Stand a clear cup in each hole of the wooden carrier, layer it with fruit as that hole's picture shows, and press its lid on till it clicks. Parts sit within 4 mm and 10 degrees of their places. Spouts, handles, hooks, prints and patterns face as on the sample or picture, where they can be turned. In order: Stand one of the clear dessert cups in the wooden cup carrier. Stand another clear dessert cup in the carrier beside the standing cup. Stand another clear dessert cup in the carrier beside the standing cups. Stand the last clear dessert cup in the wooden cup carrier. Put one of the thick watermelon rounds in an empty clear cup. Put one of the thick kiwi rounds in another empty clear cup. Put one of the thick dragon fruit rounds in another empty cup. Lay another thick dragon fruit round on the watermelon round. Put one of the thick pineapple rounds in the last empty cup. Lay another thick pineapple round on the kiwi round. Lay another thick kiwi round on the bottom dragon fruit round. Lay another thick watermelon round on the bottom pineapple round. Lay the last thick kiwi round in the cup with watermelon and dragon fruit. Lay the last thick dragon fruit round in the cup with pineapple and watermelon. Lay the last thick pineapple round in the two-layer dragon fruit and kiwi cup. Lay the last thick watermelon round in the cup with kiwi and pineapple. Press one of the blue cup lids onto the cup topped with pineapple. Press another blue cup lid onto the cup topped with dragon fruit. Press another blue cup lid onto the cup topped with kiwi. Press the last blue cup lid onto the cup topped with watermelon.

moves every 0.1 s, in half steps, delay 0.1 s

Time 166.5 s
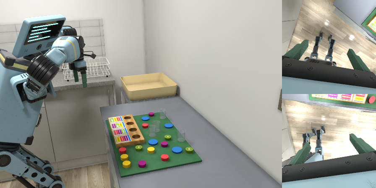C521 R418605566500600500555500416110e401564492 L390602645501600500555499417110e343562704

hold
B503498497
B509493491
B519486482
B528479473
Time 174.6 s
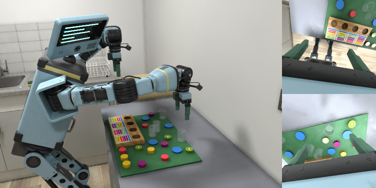C521 R548642538500600500525500403110e481591499 L463602604500600500524499403110e438562675

hold
R500500500500500500500
hold
R500502500500500500460
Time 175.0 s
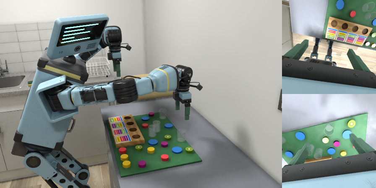C521 R548641537500600500524500403110e481591499 L463601603500600500524499403110e438562675

R500510500498500501460
R499524498499500503460
R500546500501500502463
R502564499500500500500
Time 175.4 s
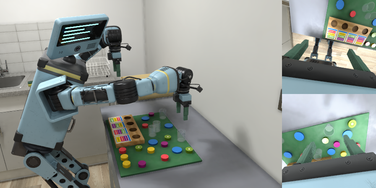C521 R548647537499600500524500403064e481594498 L463601604501600500524499403110e438562675

R500572500
R500570500e503526498
R500552500e502516499
R500534500
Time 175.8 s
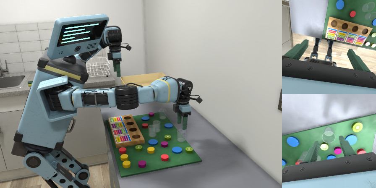C521 R548661537499600499524500403056e482600498 L463602604500600500524499403110e438562675

R500514500
hold
hold
R498510501
R498524504
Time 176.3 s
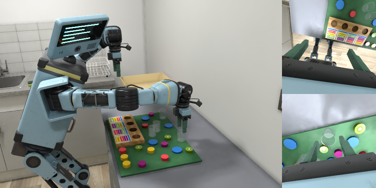C521 R548663537499600500524500403056e482601498 L463601603501600500524499403110e438562675

R499534503
R501534502
R500528500
R500518500
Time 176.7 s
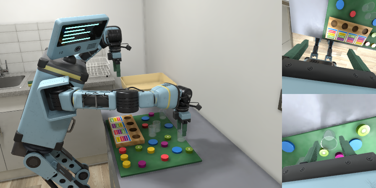C521 R548670538499600499524500403056e482604498 L463602603500600500524499403110e438562675

R500508500
hold
hold
R500500500500500500484
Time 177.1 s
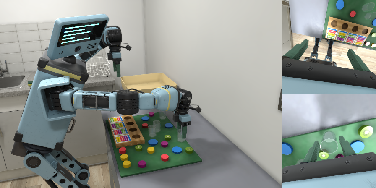C521 R548671538499600500524500403056e482605498 L463601603500600500524499403110e438562675

hold
hold
R500500500500500500495
R500498500 L499500503500500500490
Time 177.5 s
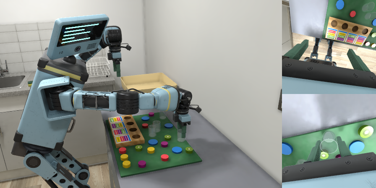C521 R548671538499600500524500403042e482605498 L463601603500600500524499403110e438562675

R498484501 L498500513
R495466503499500498500 L496498528
R478442514 L494496555
R456430524e488456477 L491494578
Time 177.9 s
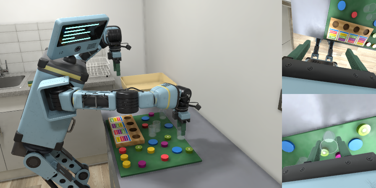C521 R546665539500600499524499403042e482602496 L462601610501600500524499403100e436563681

R432436539 L491492592
R415456552499500503500 L489492593e458514573
R406476557 L491494592e452514571
R402486558 L492494594
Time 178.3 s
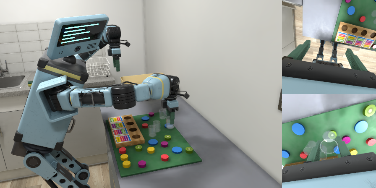C521 R529654549500600499524499403042e478594491 L460600630501600499524499403100e427566697

R402498558 L491496597
R401502560 L491498597
R401508560 L491502592e451526554
R401510560 L490506583e453522545
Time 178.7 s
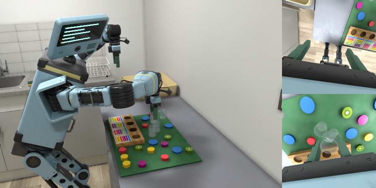C521 R508654562500600499524499403042e478593491 L458599650501600499524499403100e417572710

R403512559 L493510558
R403516559e513490537 L498514534
R410522555 L499510514
R418524550
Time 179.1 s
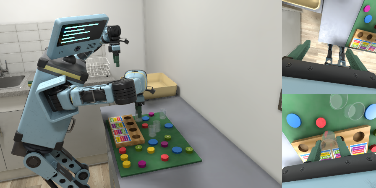C521 R488658574500600499524499403042e481591498 L457602659501600499524499403100e412576715

R440524536
R468524520
R488514507
R497506502
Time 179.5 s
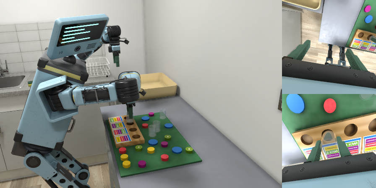C521 R479662580499600500524500403042e483593504 L457602659501600500524499403100e412576715

hold
hold
R501508502
R502516503
R502518503
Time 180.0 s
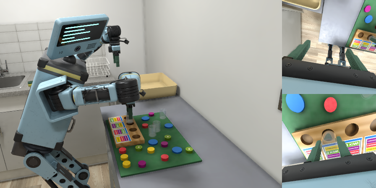C521 R479663580499600500524500403042e483594504 L457601659501600500524499403100e412576715

R501516502
R500518500
R500520500
R500516500
